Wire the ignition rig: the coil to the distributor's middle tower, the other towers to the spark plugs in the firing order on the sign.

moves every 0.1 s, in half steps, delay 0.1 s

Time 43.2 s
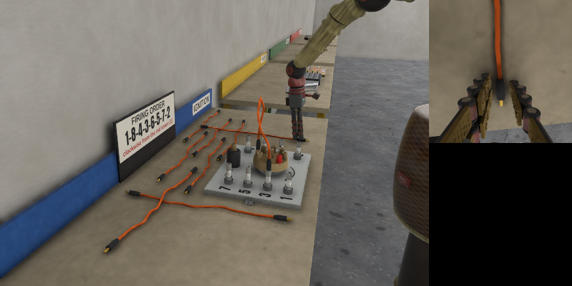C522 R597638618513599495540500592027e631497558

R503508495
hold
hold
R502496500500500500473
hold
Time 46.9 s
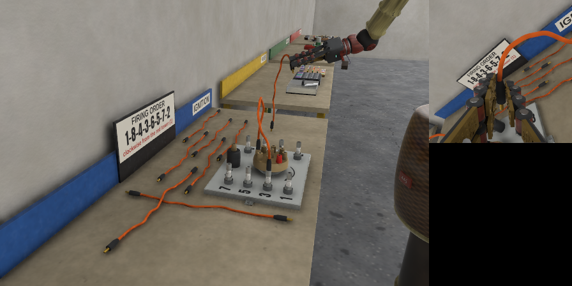C522 R581560604404527503521566572013e667465534

R444586436534466538500
R450588434535464532500
R452586434536464527500
R454584434535464524500
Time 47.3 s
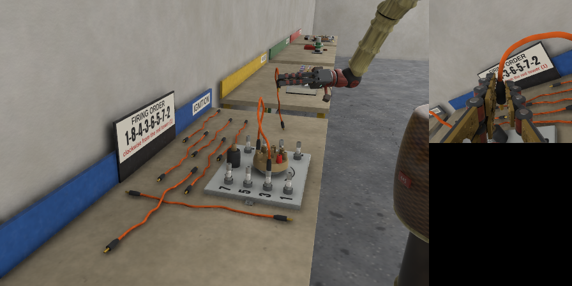C522 R567579590402499480482546587013e655498549

R457588437540466516500
R462596440545468509500
R473590448545472501500
R486576460542480494500
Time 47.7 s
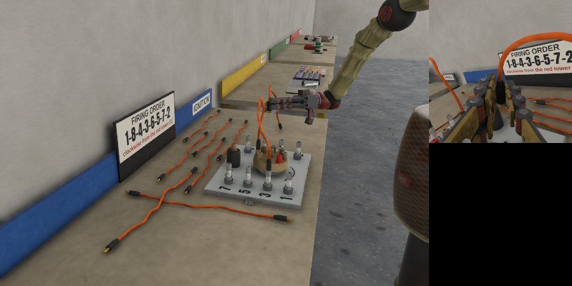C522 R559596580409497458459520589013e648514553

R495554473533488491500
R498538480523492493500
R498520488513496495500
R499506496
